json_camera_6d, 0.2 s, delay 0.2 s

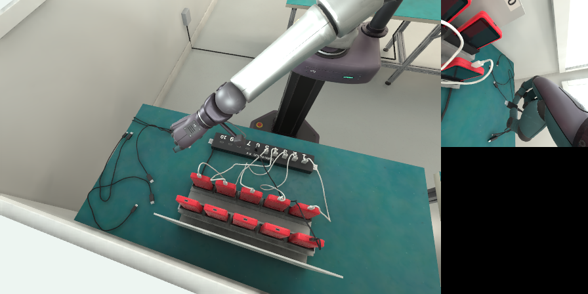R -115 -15 649, -31 13 94, -75 57 -33, 2, tips 17 34 107, 19 56 109, 6 45 63, -10 43 56, -22 41 51. Base. Camera 754, -6 -45 -89
{"arm": {"position": [-0.115, -0.015, 0.649], "rotation": [0.580, 0.810, 0.082, -0.752, 0.572, -0.328], "gripper": 0.002, "thumb": [0.017, 0.034, 0.107], "index": [0.019, 0.056, 0.109], "middle": [0.006, 0.045, 0.063], "ring": [-0.010, 0.043, 0.056], "little": [-0.022, 0.041, 0.051]}, "base": [0.000, 0.000, 0.000]}

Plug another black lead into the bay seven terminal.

{"arm": {"position": [-0.066, -0.007, 0.600], "rotation": [0.700, 0.632, 0.332, -0.485, 0.763, -0.428], "gripper": 0.000, "thumb": [0.019, 0.052, 0.095], "index": [0.022, 0.037, 0.095], "middle": [0.006, 0.044, 0.063], "ring": [-0.010, 0.043, 0.056], "little": [-0.021, 0.041, 0.051]}, "base": [0.000, 0.000, 0.000]}
